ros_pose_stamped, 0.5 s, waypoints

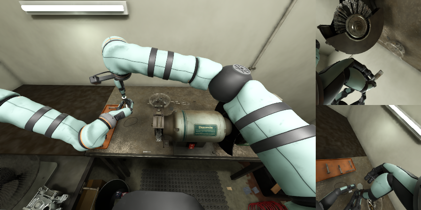R 466 167 281, 0 0 -100, 90 44 0, 28, tips 13 20 105, 18 59 106, 4 60 106. L 462 165 227, 98 20 -7, -20 98 -3, 6, tips 12 -29 105, 18 -48 106, 3 -48 105. Base. Head 2 40. Camera 103 5 550, 73 2 -68, 3 -100 0
right_pose: {position: {x: 0.4657, y: 0.1672, z: 0.2814}, orientation: {x: 0.530, y: 0.848, z: -0.001, w: 0.002}}
right_gripper: {position: 0.0276}
right_thumb: {thumb_x: 0.0131, thumb_y: 0.0195, thumb_z: 0.1049}
right_index: {index_x: 0.0181, index_y: 0.0593, index_z: 0.1056}
right_middle: {middle_x: 0.0038, middle_y: 0.0601, middle_z: 0.1057}
left_pose: {position: {x: 0.4623, y: 0.1653, z: 0.2269}, orientation: {x: -0.082, y: 0.725, z: 0.059, w: 0.681}}
left_gripper: {position: 0.0065}
left_thumb: {thumb_x: 0.0124, thumb_y: -0.0289, thumb_z: 0.1046}
left_index: {index_x: 0.0184, index_y: -0.0476, index_z: 0.1058}
left_middle: {middle_x: 0.0027, middle_y: -0.0483, middle_z: 0.1054}
base: {forward: 0.0000, left: 0.0000, turn_left: 0.000}
head: {pan: 0.031, tilt: 0.699}

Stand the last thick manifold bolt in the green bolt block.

right_pose: {position: {x: 0.4669, y: 0.1677, z: 0.2553}, orientation: {x: 0.529, y: 0.849, z: 0.004, w: 0.000}}
right_gripper: {position: 0.0275}
right_thumb: {thumb_x: 0.0133, thumb_y: 0.0196, thumb_z: 0.1049}
right_index: {index_x: 0.0181, index_y: 0.0592, index_z: 0.1056}
right_middle: {middle_x: 0.0029, middle_y: 0.0603, middle_z: 0.1057}
left_pose: {position: {x: 0.4620, y: 0.1661, z: 0.2264}, orientation: {x: -0.085, y: 0.725, z: 0.056, w: 0.681}}
left_gripper: {position: 0.0000}
left_thumb: {thumb_x: 0.0134, thumb_y: -0.0461, thumb_z: 0.0985}
left_index: {index_x: 0.0167, index_y: -0.0360, index_z: 0.1007}
left_middle: {middle_x: 0.0033, middle_y: -0.0416, middle_z: 0.1024}
base: {forward: 0.0004, left: -0.0001, turn_left: 0.000}
head: {pan: 0.025, tilt: 0.701}
